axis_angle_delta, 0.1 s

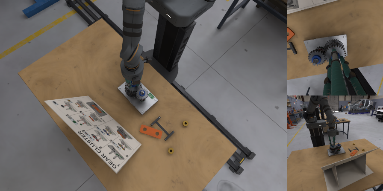R 499 213 120, 0 0 -100, 57 -82 0, 32. Base. Camera 719 495 953, -24 -22 -94, -74 67 3

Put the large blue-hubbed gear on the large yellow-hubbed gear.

rotation: 0.06 -0.99 -0.15 0.1; gripper: 4.2
base: 0.0 0.0 0.0
